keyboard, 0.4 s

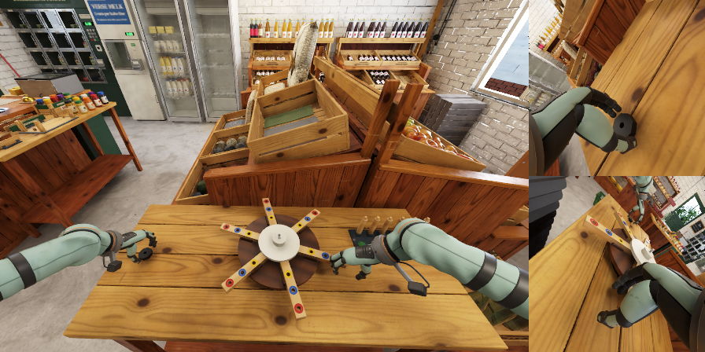R 221 522 253, 0 100 0, -95 0 32, 42, tips 13 12 105, 17 67 106, 4 67 105. L -381 571 345, 0 100 0, -33 0 -94, 46, tips 13 -10 104, 18 -69 106, 4 -68 105. Base. Head 1 32. Camera 1412, 0 61 79, 100 0 0

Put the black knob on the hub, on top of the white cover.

L> f3 x13 thumb 0 -4 0 index 0 6 0 middle 0 6 0
